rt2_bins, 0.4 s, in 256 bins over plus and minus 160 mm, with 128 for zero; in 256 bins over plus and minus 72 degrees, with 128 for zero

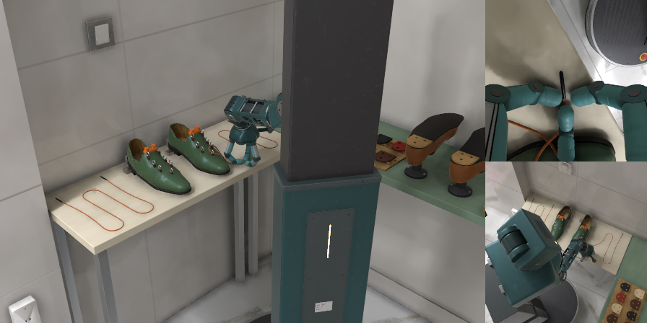R 383 110 -2, 0 0 -100, -89 45 0, 12, tips 0 -15 136, 13 7 136, -11 7 135. Base. Camera -1230 387 934, 86 -14 -49, -17 -99 -1

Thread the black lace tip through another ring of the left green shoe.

0 128 128 128 128 128 128 251 128 133 128 124 126 128 131 127 128 128 128 128
